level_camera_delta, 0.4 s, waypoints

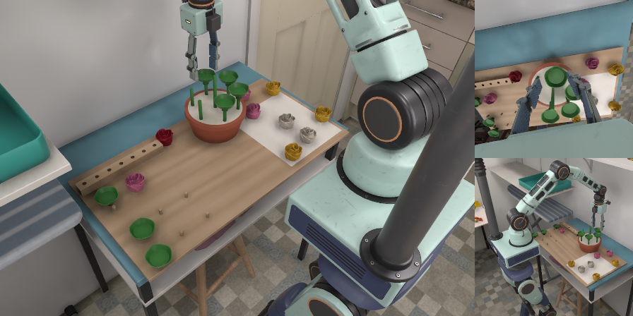R -72 621 950, 1 100 0, 66 -1 75, 64. Base. Camera 1586, 2 72 70, 100 -3 0

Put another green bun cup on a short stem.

R458482432500500500505 B500500500
